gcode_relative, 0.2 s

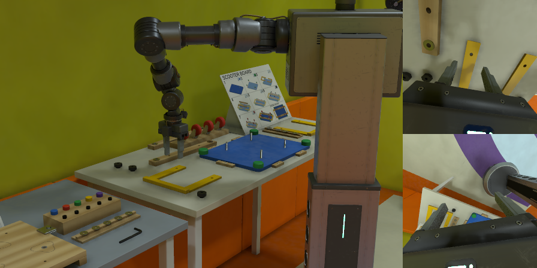R 461 -259 343, 0 0 -100, -100 -5 0, 110. L 160 579 70, 0 0 -100, -59 -81 0, 57. Base. Camera -1859 338 727, 96 7 -28, 7 -100 0

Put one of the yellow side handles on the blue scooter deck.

T2 G91 G1 X-0.5 Y2.4 Z-1.7
